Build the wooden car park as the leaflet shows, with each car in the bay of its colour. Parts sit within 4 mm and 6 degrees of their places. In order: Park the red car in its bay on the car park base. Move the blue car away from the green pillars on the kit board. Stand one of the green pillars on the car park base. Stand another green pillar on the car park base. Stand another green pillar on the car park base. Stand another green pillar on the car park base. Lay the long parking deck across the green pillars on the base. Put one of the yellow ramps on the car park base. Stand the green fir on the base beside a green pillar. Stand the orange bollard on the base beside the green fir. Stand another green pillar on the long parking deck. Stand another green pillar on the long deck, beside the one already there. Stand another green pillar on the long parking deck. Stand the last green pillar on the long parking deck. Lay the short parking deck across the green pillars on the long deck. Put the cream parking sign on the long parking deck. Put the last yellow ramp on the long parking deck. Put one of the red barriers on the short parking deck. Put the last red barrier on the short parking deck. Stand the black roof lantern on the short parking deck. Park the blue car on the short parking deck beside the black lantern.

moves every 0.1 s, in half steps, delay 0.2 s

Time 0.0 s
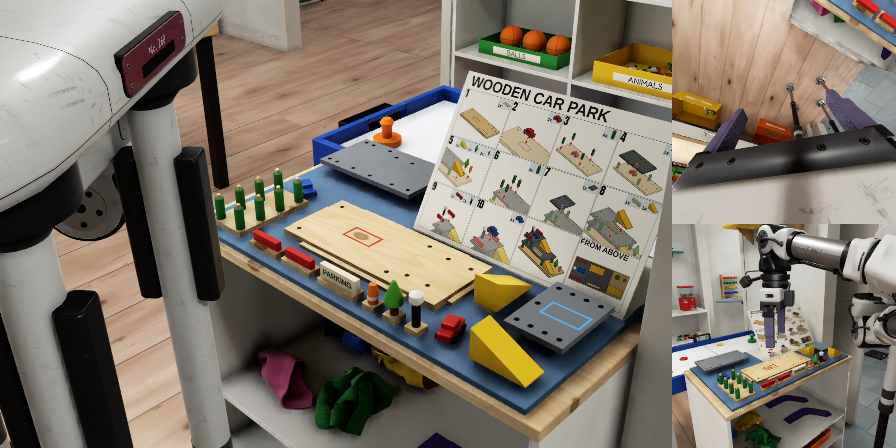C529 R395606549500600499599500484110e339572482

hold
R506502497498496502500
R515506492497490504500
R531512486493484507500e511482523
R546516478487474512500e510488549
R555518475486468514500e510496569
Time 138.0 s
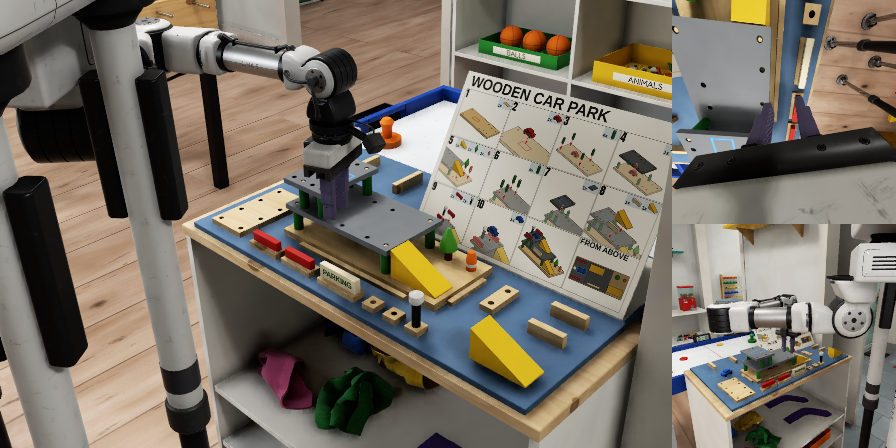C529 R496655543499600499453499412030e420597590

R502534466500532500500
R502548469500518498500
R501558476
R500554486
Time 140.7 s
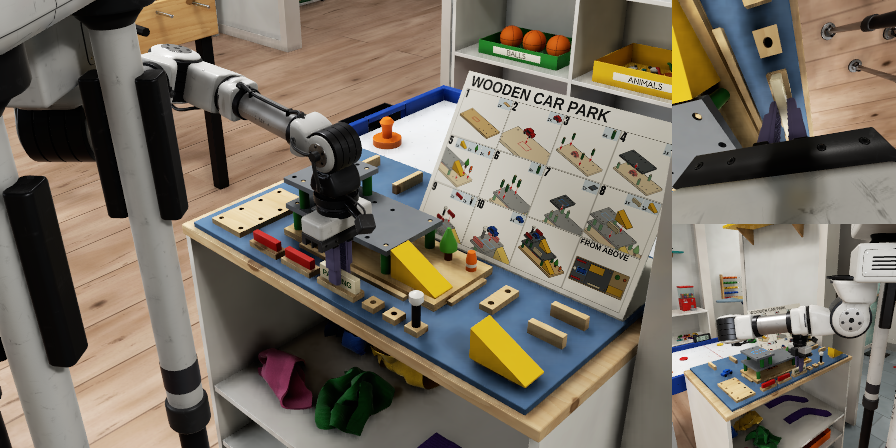C529 R496680530499600500427499431011e428608587

R507436521
R516434548e481460508
R525438572e479460507
R527450575e482470504
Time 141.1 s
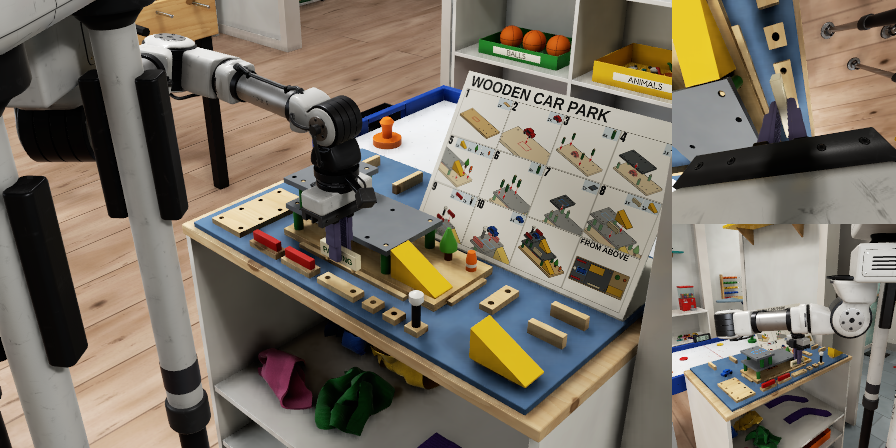C529 R497668533499600500427499431011e427604588

R524466564e484482504
R515494540e494496501
R509516521e498504500
R503520508
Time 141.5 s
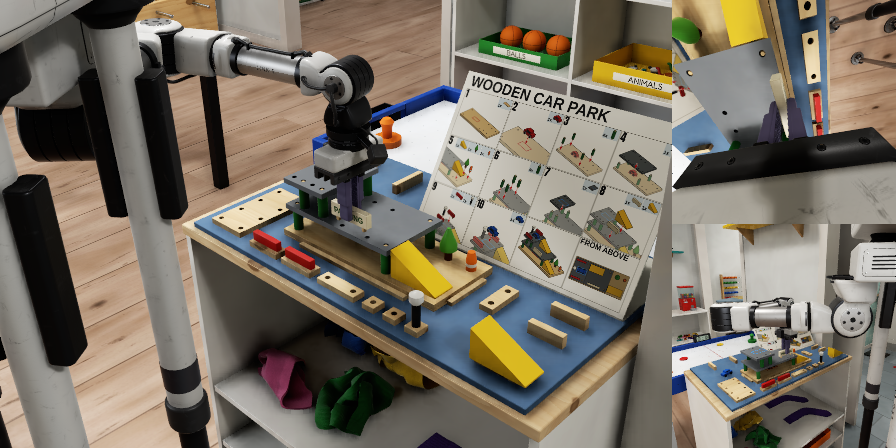C529 R502659547499600500427499431011e423597589

hold
hold
hold
R500502500
R500508500
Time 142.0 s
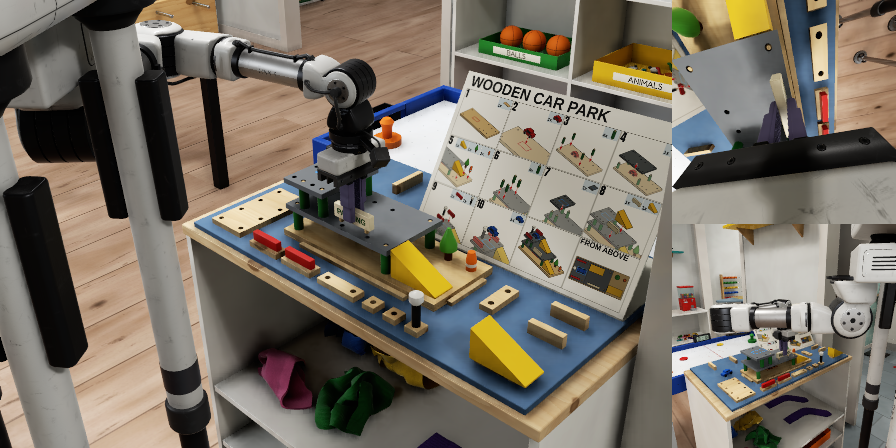C529 R503662549499600500427499431011e423598589

R500512500
R500512500500500498500
R500510500
R500512500
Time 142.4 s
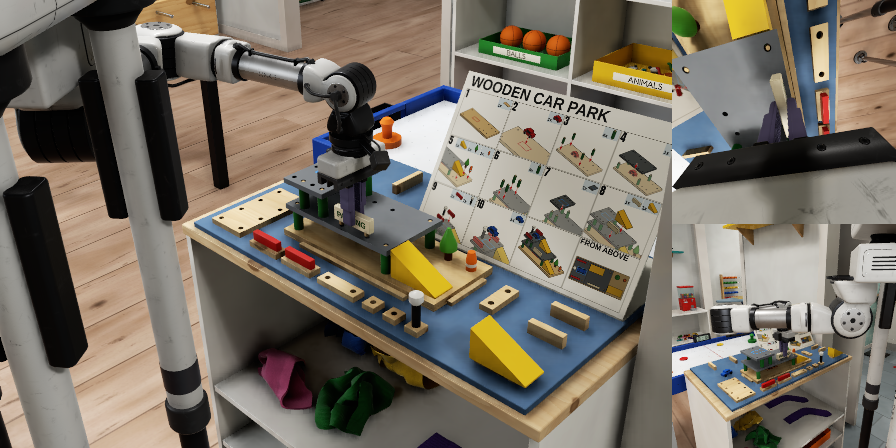C529 R503664549499600500427499431011e423599589

R500512500
R500508500
hold
hold
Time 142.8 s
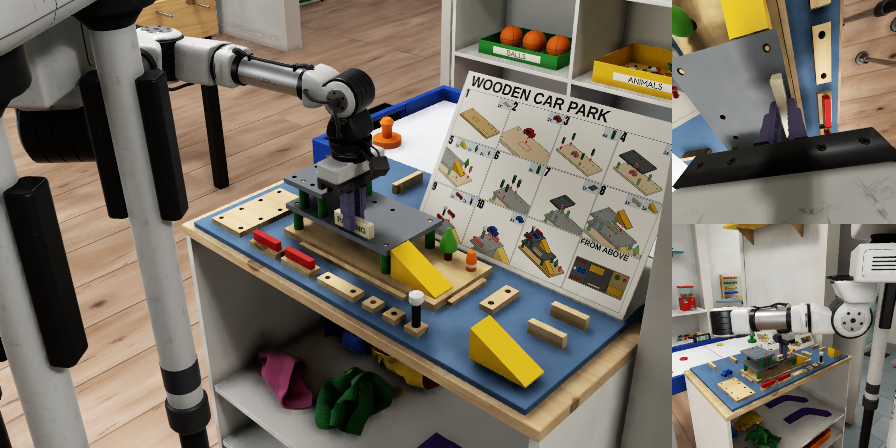C529 R503666549500600500427500431011e422600589

R500502500498500500519
hold
R500502500500500500500
hold
hold
